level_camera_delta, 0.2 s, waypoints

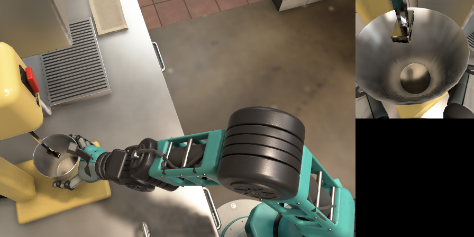R -259 786 229, -83 51 22, 25 0 97, 87, tips 0 -54 121, 19 47 123, 0 48 123, -19 43 123. Camera 924, 0 92 40, 100 0 0

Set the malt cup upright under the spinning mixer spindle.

R501500500500500500506t500497500i500505500m500505500r500506500
